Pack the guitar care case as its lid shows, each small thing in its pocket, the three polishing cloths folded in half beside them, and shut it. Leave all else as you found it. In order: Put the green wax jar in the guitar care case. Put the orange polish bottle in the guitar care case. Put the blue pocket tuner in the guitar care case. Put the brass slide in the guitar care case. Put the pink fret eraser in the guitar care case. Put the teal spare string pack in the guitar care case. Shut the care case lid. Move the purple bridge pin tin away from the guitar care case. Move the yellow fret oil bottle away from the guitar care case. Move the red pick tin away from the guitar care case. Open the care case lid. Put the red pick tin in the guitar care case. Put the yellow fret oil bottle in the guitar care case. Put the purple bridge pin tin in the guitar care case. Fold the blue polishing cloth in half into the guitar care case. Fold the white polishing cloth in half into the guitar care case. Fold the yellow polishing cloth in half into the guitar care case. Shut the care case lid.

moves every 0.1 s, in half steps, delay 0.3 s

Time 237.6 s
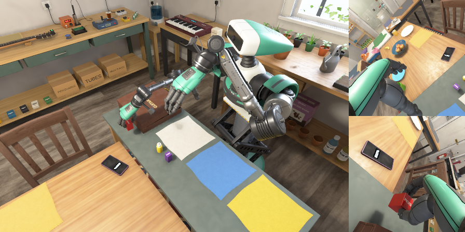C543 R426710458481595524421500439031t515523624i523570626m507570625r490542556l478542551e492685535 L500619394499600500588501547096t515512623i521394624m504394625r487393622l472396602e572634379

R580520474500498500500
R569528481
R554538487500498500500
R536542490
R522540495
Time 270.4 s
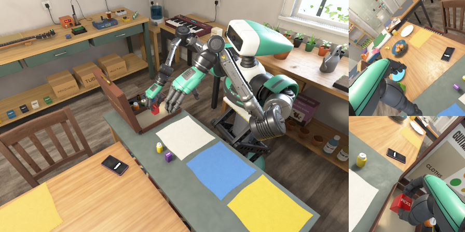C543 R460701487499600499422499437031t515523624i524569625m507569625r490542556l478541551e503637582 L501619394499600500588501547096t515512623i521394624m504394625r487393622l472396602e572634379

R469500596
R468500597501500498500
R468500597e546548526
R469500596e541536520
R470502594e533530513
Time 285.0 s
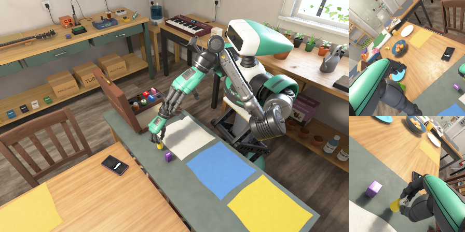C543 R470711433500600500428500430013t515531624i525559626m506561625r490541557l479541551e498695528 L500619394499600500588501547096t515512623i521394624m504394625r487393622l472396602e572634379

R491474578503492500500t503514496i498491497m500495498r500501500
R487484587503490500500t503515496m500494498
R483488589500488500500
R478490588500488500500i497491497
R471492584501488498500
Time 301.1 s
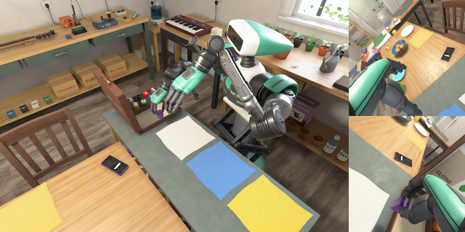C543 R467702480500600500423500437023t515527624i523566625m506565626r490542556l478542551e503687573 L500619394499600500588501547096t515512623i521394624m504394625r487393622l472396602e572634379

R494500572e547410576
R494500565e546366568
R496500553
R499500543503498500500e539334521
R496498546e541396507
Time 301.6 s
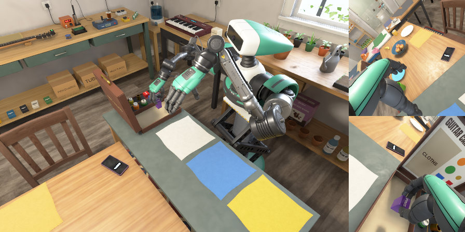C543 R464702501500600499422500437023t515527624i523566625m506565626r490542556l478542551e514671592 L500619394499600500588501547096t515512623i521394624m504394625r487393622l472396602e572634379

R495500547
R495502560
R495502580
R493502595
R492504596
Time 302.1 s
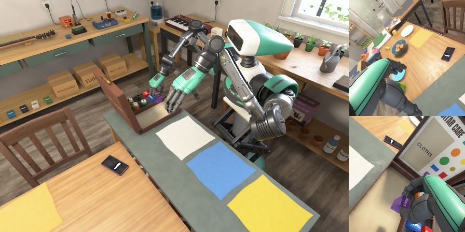C543 R464702514500600501423500436023t515527624i523566625m506565626r490542556l478542551e525635599 L501619394499600500588501547096t515512623i521394624m504394625r487393622l472396602e572634379

R494512587
R494526575
R496536556
R498542534
R499538517
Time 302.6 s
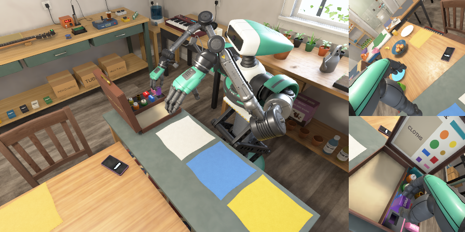C543 R461705539499600500422500437023t515527624i523566625m506565626r490542556l478542551e542623601 L501619394499600500588501547096t515512623i521394624m504394625r487393622l472396602e572634379

R499526507
R500514503
R500504500500500500500
hold
hold
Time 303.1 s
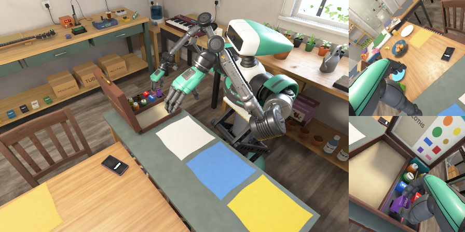C543 R461713545500600500422500437023t515527624i523566625m506565626r490542556l478542551e541625602 L500619394499600500588501547096t515512623i521394624m504394625r487393622l472396602e572634379

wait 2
R500500500
R500502500
R500504500500498500500
R500504500
R500504500500498500500
R500506500500498500500
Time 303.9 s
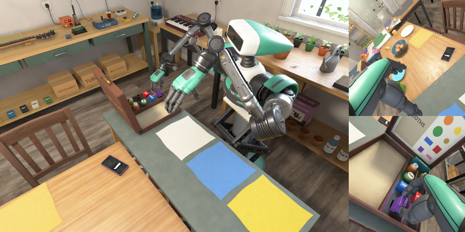C543 R461714545500600500422500437023t515527624i523566625m506565626r490542556l478542551e540626602 L501619394499600500588501547096t515512623i521394624m504394625r487393622l472396602e572634379

R500508500
R500508500
R500510500
R500510500
R500510500
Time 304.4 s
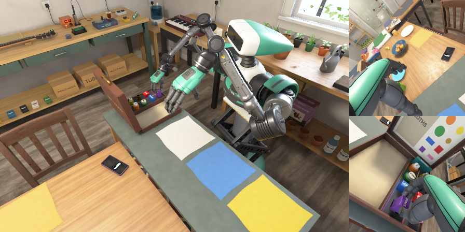C543 R461716545500600500423500436023t515527624i523566625m506565626r490542556l478542551e539627602 L500619394499600500588501547096t515512623i521394624m504394625r487393622l472396602e572634379

R500508500
R502508501
R502510501
R501510498
R500508500
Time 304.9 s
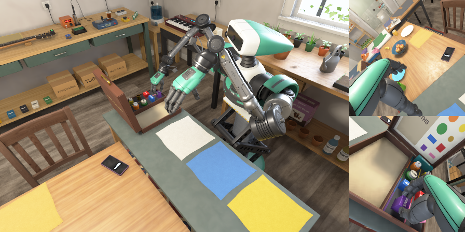C543 R461719545500600500423500436023t515527624i523566625m506565626r490542556l478542551e538628602 L500619394499600500588501547096t515512623i521394624m504394625r487393622l472396602e572634379

R500508500
R500510500
R500508500
R500504500
hold
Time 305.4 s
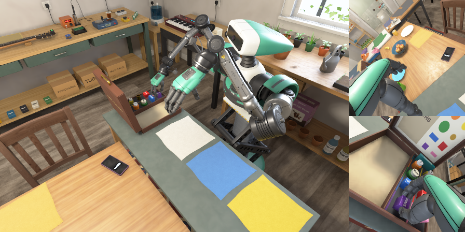C543 R461721545500600500424500436023t515527624i523566625m506565626r490542556l478542551e537629602 L500619394499600500588501547096t515512623i521394624m504394625r487393622l472396602e572634379

hold
Rt500506499i500497499m500496499
Rt501500500i500500501m500499500
Rt500499500i500501500m500501500
Rt500499500i500502500m500502500
Rt500499500i500503500m500503500
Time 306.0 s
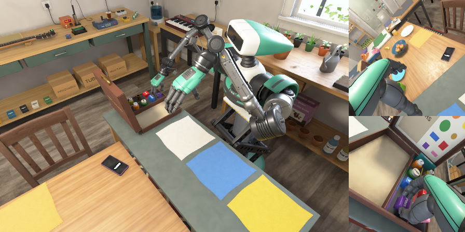C543 R461722545500600500423500436023t515526624i523565625m506565625r490542556l478542551e536629602 L501619394499600500588501547096t515512623i521394624m504394625r487393622l472396602e572634379

Rt500498500i500503500m500503500
Rt500498500i500503500m500503500
hold
Rm500502500r500498503l500500503
Rr500498506l500499503
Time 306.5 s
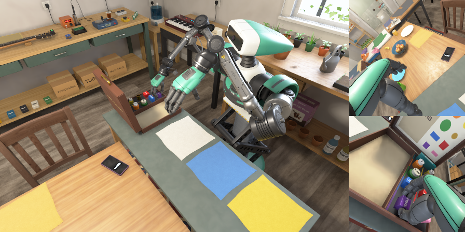C543 R461722545500600500423500436030t515524624i523569626m506569626r490542556l478542551e536629602 L500619394499600500588501547096t515512623i521394624m504394625r487393622l472396602e572634379

Rr500499505l501498506
Rr500500503l500499503
Rr500500502l500500503
Rr500500502l500500502
Rr500500502
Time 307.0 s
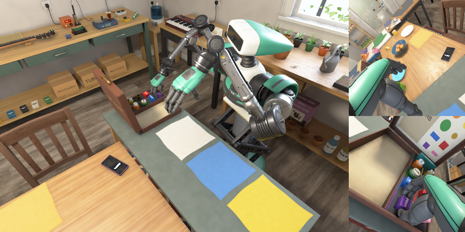C543 R461722545500600500423500436033t515523624i523570626m506571626r490540562l479540556e536629602 L500619394499600500588501547096t515512623i521394624m504394625r487393622l472396602e572634379

R500496500r500500502
R500490500r500500502l500500501
R500476500
R500460500l500499501
R500446497500498500500l501499501
R498436490500494500500
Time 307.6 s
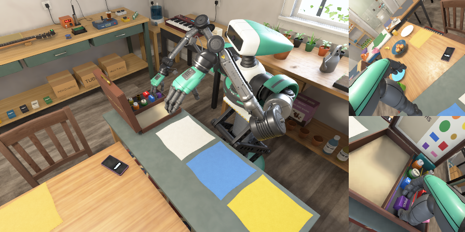C543 R461720545500600500423500436033t515523624i523570626m506571626r490540565l478540559e537628602 L500619394499600500588501547096t515512623i521394624m504394625r487393622l472396602e572634379

R492434481500490500500
R485442470500484500500
R478456457498478499500
R473464447498472499500
R471470443500470500500
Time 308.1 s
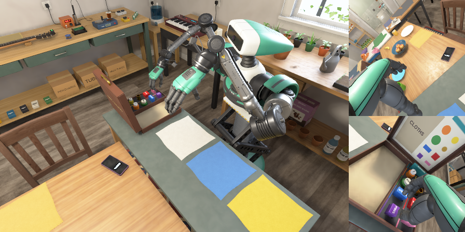C543 R459704541499600500429500430033t515523624i523570626m506571626r490540566l479539560e541628603 L501619394499600500588501547096t515512623i521394624m504394625r487393622l472396602e572634379

R471472441500468500500
R472472439500468500500
R471472441500468500500
R471474443500470500500
R474476449500474500500
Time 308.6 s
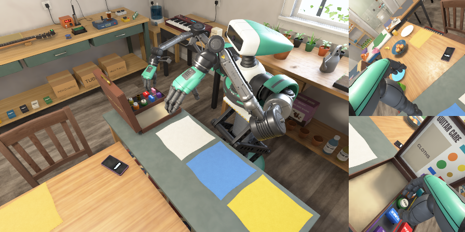C543 R452697527500600500449500414033t515523624i523570626m506571626r490540566l479539560e529640602 L500619394499600500588501547096t515512623i521394624m504394625r487393622l472396602e572634379

R481482459500480500500
R488488473500486500500
R494492485500492500500
hold
hold
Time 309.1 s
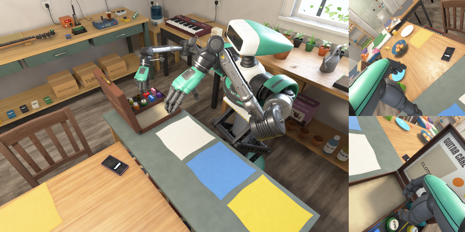C543 R445691513501600500470500404033t515523624i523570626m506571626r490540566l479539560e511663592 L500619394499600500588501547096t515512623i521394624m504394625r487393622l472396602e572634379

hold
B497500505
B488500519
B477501537
B468501551
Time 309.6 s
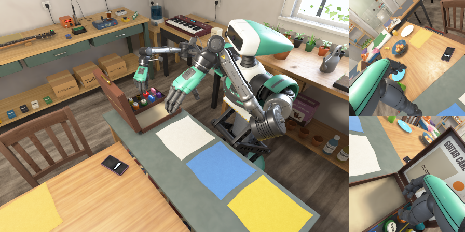C543 R445690512501600500473500404033t515523624i523570626m506571626r490540566l479539560e508665589 L501619394499600500588501547096t515512623i521394624m504394625r487393622l472396602e572634379

R512492502500500503500 B465501555
B469500550
B478500536
R490506500 B490500517
hold
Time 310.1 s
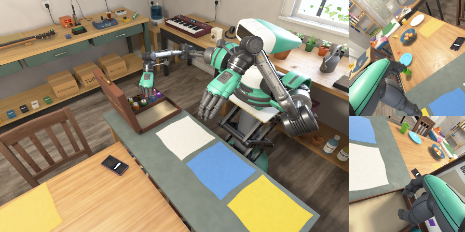C543 R459689493500600500490500400033t515523624i523570626m506571626r490540566l479539560e507665580 L535618386498600500579501562096t515512623i521394624m504394625r487393622l472396602e607634384

hold
hold
hold
hold
hold
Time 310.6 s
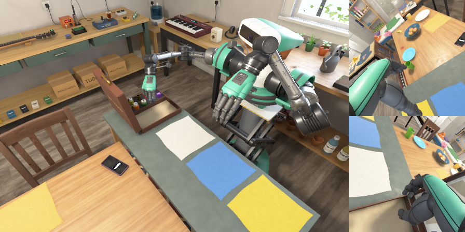C543 R460691489500600500493500400033t515523624i523570626m506571626r490540566l479539560e507665578 L538619385499600500577500564096t515512623i521394624m504394625r487393622l472396602e612634385

hold
hold
hold
hold
Lr500501500
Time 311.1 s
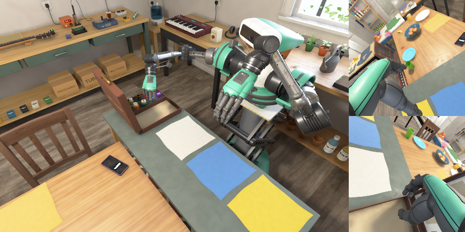C543 R460690490500600500493500400033t515523624i523570626m506571626r490540566l479539560e507665578 L539619385499600500577501564096t515512623i521394624m504394625r487393622l472396602e612634385

Li501500500m501500500r500518501l500505503
Li502500500r500547490l503533506
Li502500500m502500500r502562461l507560489
Lr503544450l507557460
Lr502518458l502529455
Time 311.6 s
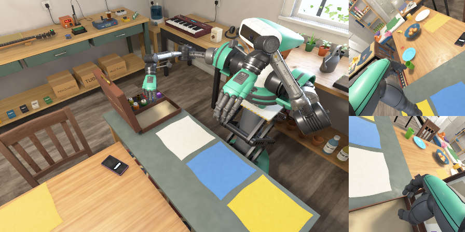C543 R460690490500600500493500400033t515523624i523570626m506571626r490540566l479539560e507665578 L539619385499600500577501564096t515512623i522395624m505394625r487416622l473406607e612634385

Ll501505470
Ll501499489
R501500498i500501500 Lt500498501i501505501m500502500r500500497l501500496
R508500491500498500500 L503508503500504500500t500493501i501511501m500508500
R515502481500494500500 L507518508500510500500t500489501i500514501m500512500e518508491
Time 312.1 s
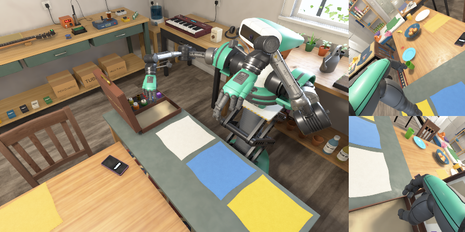C543 R461690490500600500493500400033t515523624i523570626m506571626r490540566l479539560e507665578 L539619385499600500577501564096t515512623i523394624m506394625r490460568l478461563e612634385

R530506460500490500500 L513538513500520500500t500487501i500512500m500512500e539514483
R543510440500486500500 L518556519500528500500t500488500i500511500m500512500e552530477
R549512429500482500500 L519566521502532501500t500488500i500511500m500512500e552544477
R549512429500482500500 L518568522503534500500t500488500i500512500m500512500
R549510429500482500500 L517564524501534498500t500488500i500512500m500512500
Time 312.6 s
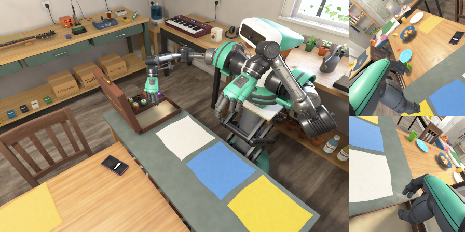C543 R465691483500600500498500400033t515523624i523571626m506571626r490540566l479539560e506666576 L541625387499600499583501555075t515499625i524411626m506407625r490460566l479461560e616636383

R549510429499482502500 L518564525500532500500t500489500i500505500m500512500
R551510430500482500500 L521564525502532501500t500491500i500505500m500505500
R551510430500484500500 L520566523503534500500t500498500m500504500
R549512429500484500500 L518566522501534498500t500497500
R548512431500482500500 L518566522500532500500t500494499i500504499m500505499l500500499
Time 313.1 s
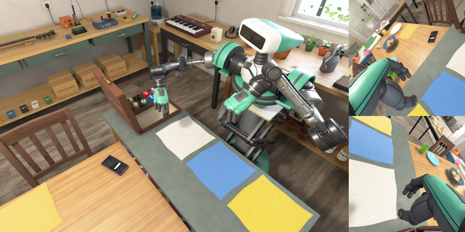C543 R480695462500600501517501401034t515523624i523571626m506571626r490540566l479539560e500676558 L546645394499600500597501525039t515480625i524426626m506427625r490460566l479461560e631651378

R548512431497482500500 L520564523500532500500t500499500i500500499m500501500
R551510430497482500500 L520564523502534501500t499500500i500499500
R551510430500482500500e499504435 L520564523502534501500t500502500
R549510429500482500500 L520564523500532500500
R549512429500484500500 L518566522501532498500
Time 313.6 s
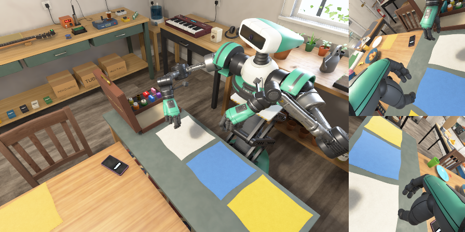C543 R493698443500600500533500406034t515523624i523571626m506571626r490540566l479539560e498681541 L551663401499600500600501493033t515477624i524429625m506429625r490460566l479461559e642661378

R551512430500484500500 L518566522501532498500
R548510431497482500500 L520564523500532500500e534510509
R549512432497482500500 L520564523502534501500e534508509
R551512430499484502500 L518564525502534501500
R551512430500484500500 L517566524500532500500
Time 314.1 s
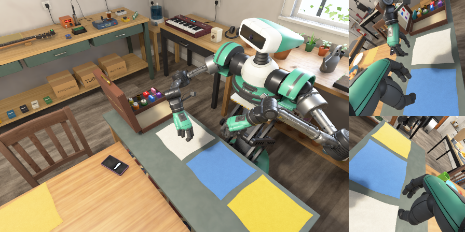C543 R506701426500600501547501412034t515523624i523571626m506571626r490540566l479539560e499681525 L555679406500600500594500466034t515478624i524428625m506429625r490460566l479461559e650666380

R549516432500484500500 L518566522500532500500
R547520435499486502500 L518566522500532500500
R546530439497490500500 L518566522500530500500
R544538443 L515566523500528500500
R538550453500498500500 L513572518500524500500
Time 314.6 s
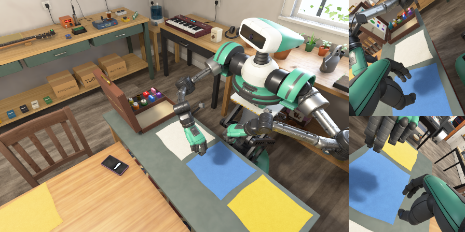C543 R520706406500600501561501421034t515523624i523571626m506571626r490540566l479539560e507680502 L560699413500600500577500437034t515478624i524428625m506429625r490460566l479461559e657670383

R531556461 L510576513500518500500
R521560473 L505574507500510500500
R513556484 L502566504500504500500
R505542494 L500550503
R503526497 L502530501
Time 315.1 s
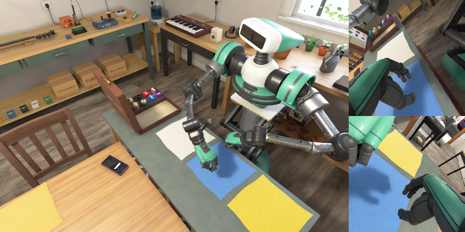C543 R530720394500600501563501422034t515523624i523571626m506571626r490540566l479539560e516683492 L563719417500600500563500423034t515478624i524428625m506429625r490460566l479461559e658676385

R500512500 L502514501
hold
hold
hold
hold
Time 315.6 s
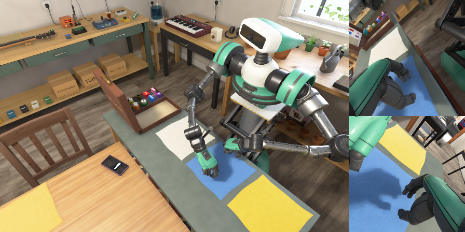C543 R530726393500600500563500422034t515523624i523571626m506571626r490540566l479539560e517685492 L564727417500600500563500422034t515478624i524428625m506429625r490460566l479461559e659678386

R500506500 L500504497
R501514498 L497512495
R503518500 L497516495
R503516500 L497516495
R500512500 L498512496
R500506500498498499500 L500506497502502501500
hold
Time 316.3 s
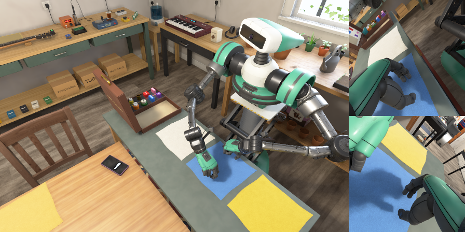C543 R531729393500600500563500422034t515523624i523571626m506571626r490540566l479539560e518687492 L563729416500600500563500422034t515478624i524428625m506429625r490460566l479461559e658679386

R500500500500500500500 L500500500500500500500
hold
hold
hold
R502502501 L500502500
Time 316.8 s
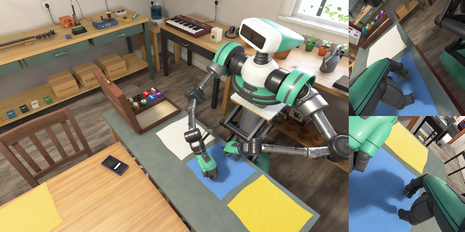C543 R530731392500600500563500422034t515523624i523571626m506571626r490540566l479539560e519687492 L563731416500600500563500422034t515478624i524428625m506429625r490460566l479461559e658680386

R500504500 L500504500
R500506500 L502506501
R500506500 L502506501
R500506500 L500506500
R500506500 L500506500
R500506500 L500508500
R500508500
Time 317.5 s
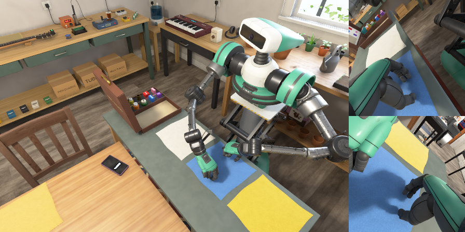C543 R530732393500600500563500422034t515523624i523571626m506571626r490540566l479539560e519687492 L563732416500600500563500422034t515478624i524428625m506429625r490460566l479461559e658680386

R500508500 L501506498
R500508500
Rm500501500 Lt499499501
Li500501500m501499500
Ri501500500 L500506500
hold
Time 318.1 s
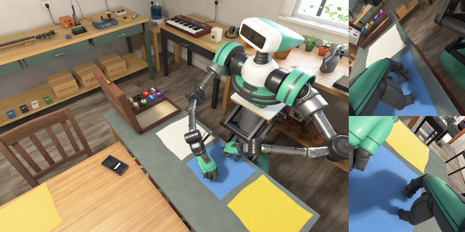C543 R531733393500600500563500422034t515522624i523571625m506571625r490540566l479539560e519688492 L563732416500600500563500422034t515478624i524428625m506429625r490460566l479461559e658680386

Rt501500500 L500506500500500500500
R500508500502500501500 L500506500498500499500m499501500
R500508500505500504500t500502500i500499500m500499500 L500506500497500497500t500498500i500502500m499503500
Rt501509498i500496499m500496499r500500499l500500499 Lt500493499
Rt501518496i499492499m500492498r500500497l500500497 Lt501487497i499505499m500505499r500500497l500499498
Rt502522493i499488497m500489496 Lt501486497i499506499m500505499l501500497
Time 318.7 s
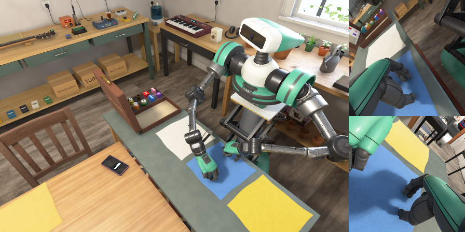C543 R531733392499600500563500422034t515522624i524571625m506571625r490540566l479539560e519687491 L563732416501600499563499422034t515478625i524429625m507428625r490460566l479461559e658680386

Rt499495502i500502501m500500501r500500501l500500501 Lt501490497i499507499m500505498r500500497l501499497
Rt499493503i500499500m500502502l500500502 Lt501490497i499510498m500506498r500500497l501499498
R500500500500500500500t499487504i501503501m500505502 L500500500500500500500t499510502i501503500m500498501r500500502l500500502
Ri501502501 Lt499513503m500497502r500499503l500501503
Rm500503501 Li501498501
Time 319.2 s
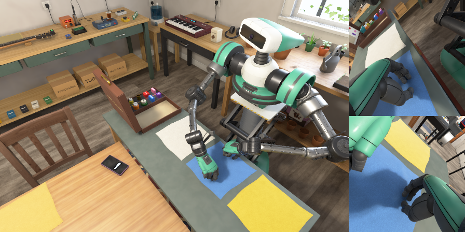C543 R531733392499600501563501422014t516535622i523566624m506564624r491540564l479539558e520687491 L563732416501600499563499422014t516462622i523431625m506435624r490460563l479460556e658680386

Rt500497501m500501501 Li500498501r500500502l500500502
Ri500504501 L500500500i500498501l500500501
Rm500501500
R500504500m500501500 L500504500i500497501
R500506500t500498500i500503501 L500506500
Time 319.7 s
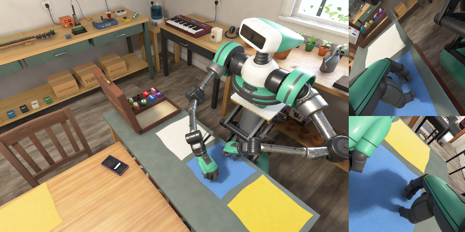C543 R531733392499600501563501422024t515527625i524566625m506567625r490540566l479539559e520687491 L563732416501600499563499422025t515473624i524435625m506433625r490460566l479461559e658680386

R500508500
Li501496500
Ri501504501 L498508499
Rt500503500i501499501m500497500 Lt500497500i501502500m500503500
Rt500505500i500496500m500495500 Lt500495500i500502501m500504500
R497510500t500506500i500495500 Li500503501
Rt500505500i500494500m500495500 L501508498t500495500i500504500m500505500
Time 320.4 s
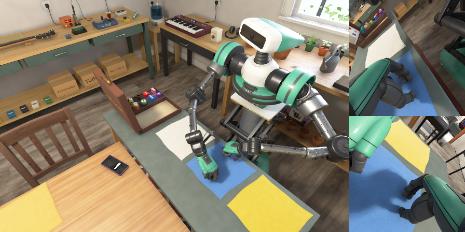C543 R531733392499600500563501422025t515526625i524565625m506567625r490540566l479539559e520687491 L563732416500600499563499422025t515474624i524435625m506433625r490460566l479461560e658680386

R497510503t500506500i500499500m500495500 Lt500496500i500505500m500504500
R497510503t500506499m500495500 Lt500496500i500501500m500505500
Rt500506500m500495500 Lt500495500m500505500
Rt500505500m500495500 L503508497t500495500m500505500
Rt500504500m500495500 Lt500495500m500505500
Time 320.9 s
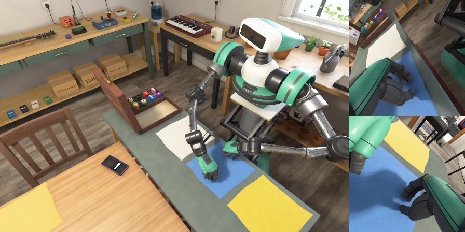C543 R531733392499600500563500422012t515534625i524564626m506559625r490540566l479539559e520687491 L562732416500600499563499422014t515468624i524437626m506440625r490460566l479461560e657680386

Rt500506500m500495500 Lt500494500m500505500
Rt500507499m500495500 Lt500493499m500505500
Rt500508499m500495500 Lt500497499m500505500
Rt500505498i500497499m500499499 Lm500505500
Rt500510497i500494499m500498499r500500499l500500499 Lt500493498i499504499m500501499
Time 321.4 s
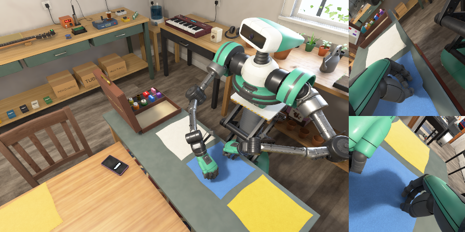C543 R531733392499600500563501422004t515538626i524565626m506551625r490540566l479539559e520687491 L563732416500600499563499422008t515465626i524436626m506448625r490460566l479461560e658680386

R500508500t501514495i499491498m499496497r500500497l500500497 L501506498t500488497i499506499m500501498r500499498l500500498
Rl501500497 Lt501485496i499507498m499502498r500500497l501500497
Rr500500497 L501508498r500500497
R495508503r500500497l501501498 Lr500500497l501499497
Rm500496498l500500498 Lr500500497
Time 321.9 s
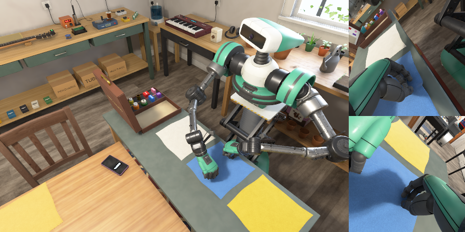C543 R532733392499600500563501422000t516544624i524562626m506550625r490540564l479539557e520687491 L563732416500600499563499422000t515459624i524437626m506451624r490460565l478461559e658680386

R496508502r500500497l500500498 Lr500500497l500500498
R500500500500500500500r499500497l500500498 L498500499500500500500r500500497l500500498
Rl500501498 Ll500500498
R498500499r500501498l500501498 L500500500r500499497l500499498
Ll500499498
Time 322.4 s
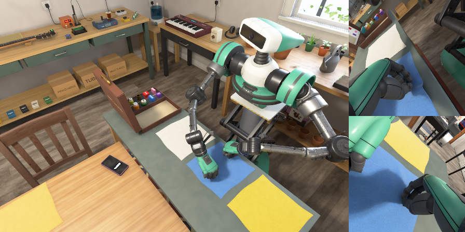C543 R532733392499600500563500422000t517548623i523560625m506549625r491540560l479539554e520687491 L563732417500600499563499422000t517454623i524439625m505450625r490460560l479460555e657680386

R500500500r500501499l500501499
R500498500t499505498m500496498r499501499l500501499 L501498498t499495498i500502500r499499499l500499499
R499496502l500501499 L503496497m500504498l500499499
R497492503t499503499i500499500m500498499 L504492495t499497499i500501500m500502499
R496490505t498490501i500507500m501510501r500500502l500500501 L505490497t498510501i500492501m501490501r500500502l500500501
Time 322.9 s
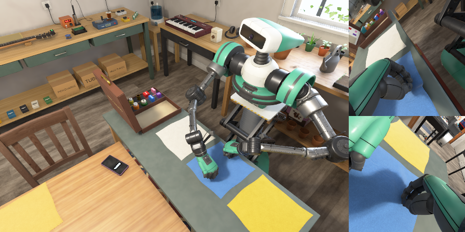C543 R531733392499600500563501422000t517548623i523559625m506549625r490541557l478541552e520687491 L563732416500600499563499422000t517454623i523442624m505451625r490459557l478459552e658680386

R496490505t498472503i501518501m501526502r500499506l500499503 L505492497t498526502i501485501m501477501r500501506l501503504
Rt498467502i500521500m500530501r500499505l501498505 L504496498502500501500t499529502i500479501m501467502l501502507
Rt499473500i500516500m500522500r501498505 Lt499526501i500483500m500477500l501502506
Rm500511499r500499503l500500502 Lr500500502
Ri500503500r500500502l500500502 Lr500500502l500500502
